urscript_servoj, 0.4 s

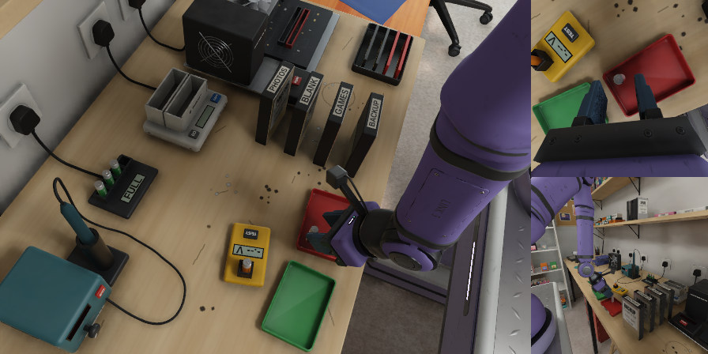R joints -40 47 2 143 -131 41 12, 586 119 70, 54 -17 -82, -30 -95 0, 40. Camera 637 439 719, 11 -50 -86, -93 -36 9
servoj([-0.6920, 0.8137, 0.0278, 2.5028, -2.2824, 0.7231, 0.2065])
rq_move(147)

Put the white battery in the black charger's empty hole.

servoj([-0.6686, 0.8743, 0.0353, 2.4761, -2.3221, 0.7544, 0.2343])
